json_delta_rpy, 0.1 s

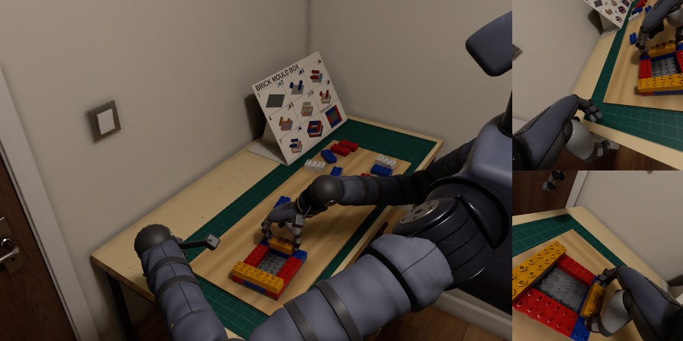R 492 60 51, 1 1 -100, 98 19 1, 58, tips 14 10 124, 24 82 125, 6 82 124, -10 43 56, -22 42 51. L 557 341 108, 1 0 -100, -76 65 0, 42, tips 15 -18 124, 23 -75 125, 7 -75 125, -10 -40 66, -21 -39 60. Camera -77 727 852, 58 -60 -55, -73 -68 -4

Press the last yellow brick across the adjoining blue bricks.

{"right": {"position": {"x": 0.1, "y": 0.2, "z": 4.9}, "grip": 0.45, "thumb": {"thumb_x": -0.7, "thumb_y": -7.1, "thumb_z": 1.7}, "index": {"index_x": 0.2, "index_y": 3.7, "index_z": 0.2}, "middle": {"middle_x": 0.4, "middle_y": 3.8, "middle_z": 1.0}}}
